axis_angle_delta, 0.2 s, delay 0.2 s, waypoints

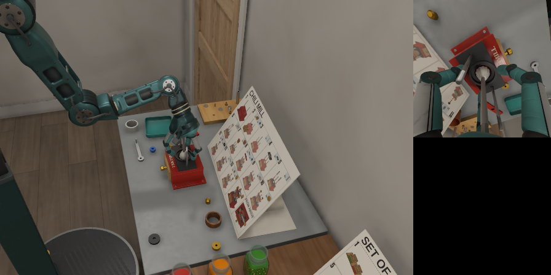R 445 -181 102, 0 1 -100, -18 98 1, 66, tips 0 -42 153, 36 21 152, -36 21 152. Base. Camera -74 -985 1025, 45 59 -67, 81 -59 3

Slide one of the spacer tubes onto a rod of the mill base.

position: 0.0 0.0 3.0; rotation: -0.50 -0.86 0.10 0.7; gripper: 6.7; thumb: 0.0 0.0 0.0; index: 0.0 0.1 0.0; middle: -0.1 0.1 0.0
base: 0.0 0.0 0.0
